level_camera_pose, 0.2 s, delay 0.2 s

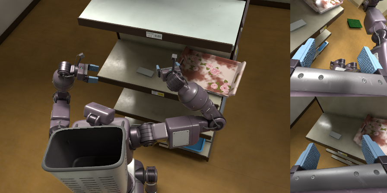R 5 1075 918, -19 39 90, 98 7 18, 94. L -404 1132 953, 92 39 3, 11 -19 -98, 94. Camera 2459, -9 82 56, 99 11 0
R501769480481539590598507518094 L399783488592539503511481402094

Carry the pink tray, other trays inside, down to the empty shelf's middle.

R503769480484537591599507514054 L400785489592538504512482402054
